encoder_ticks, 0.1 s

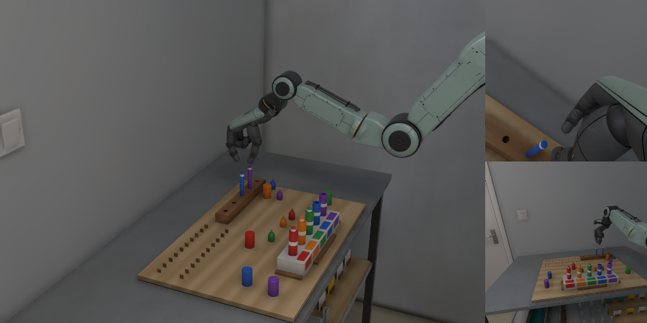R joints -12 29 84 0 -75 0, 744 158 162, 0 0 -100, 98 20 0, 12, tips 19 34 149, 20 78 150, 8 53 89, -14 48 79. Torso joints 700. Base. Camera -293 1582 899, 54 -74 -39, -81 -59 0
1914,2375,2999,2047,1190,2050,12,19,34,149,20,78,150,8,53,89,-14,48,79,700,0,0,2048

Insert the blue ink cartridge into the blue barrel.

1910,2370,2994,2044,1202,2054,12,19,34,149,20,78,150,8,53,89,-14,48,79,700,0,0,2048
